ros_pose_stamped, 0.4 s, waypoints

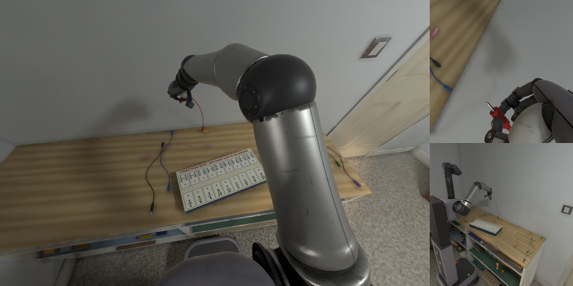R 643 53 319, 37 -18 -91, 42 91 -1, 0, tips 14 30 89, 16 47 91, 5 38 53, -8 36 47. Base. Head -8 52. Camera 133 -10 678, 60 -9 -79, -14 -99 0
pose: {position: {x: 0.6431, y: 0.0526, z: 0.3194}, orientation: {x: 0.207, y: 0.955, z: -0.049, w: 0.207}}
gripper: {position: 0.0004}
thumb: {thumb_x: 0.0145, thumb_y: 0.0295, thumb_z: 0.0892}
index: {index_x: 0.0157, index_y: 0.0474, index_z: 0.0909}
middle: {middle_x: 0.0052, middle_y: 0.0376, middle_z: 0.0532}
ring: {ring_x: -0.0083, ring_y: 0.0356, ring_z: 0.0467}
base: {forward: 0.0000, left: 0.0000, turn_left: 0.000}
head: {pan: -0.140, tilt: 0.909}

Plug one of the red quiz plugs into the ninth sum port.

pose: {position: {x: 0.6329, y: 0.0513, z: 0.3258}, orientation: {x: 0.208, y: 0.954, z: -0.048, w: 0.211}}
gripper: {position: 0.0000}
thumb: {thumb_x: 0.0175, thumb_y: 0.0435, thumb_z: 0.0822}
index: {index_x: 0.0187, index_y: 0.0325, index_z: 0.0813}
middle: {middle_x: 0.0052, middle_y: 0.0377, middle_z: 0.0532}
ring: {ring_x: -0.0083, ring_y: 0.0366, ring_z: 0.0467}
base: {forward: -0.0516, left: -0.0080, turn_left: 0.002}
